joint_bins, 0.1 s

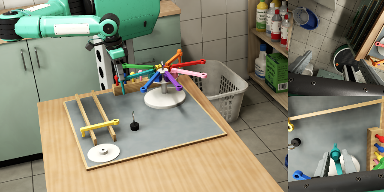R joints 103 53 -99 115 -82 83 -20, 527 -227 1017, 3 7 -100, -99 15 -2, 30. L joints 131 52 -108 91 -65 104 -142, 569 347 1238, 0 0 -100, 0 -100 0, 110. Torso joints 626. Base. Camera 2109 -820 1794, -81 35 -46, 44 89 -9

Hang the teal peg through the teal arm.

131 128 130 126 131 132 138 69 128 128 128 128 128 128 128 255 128 128 128 128
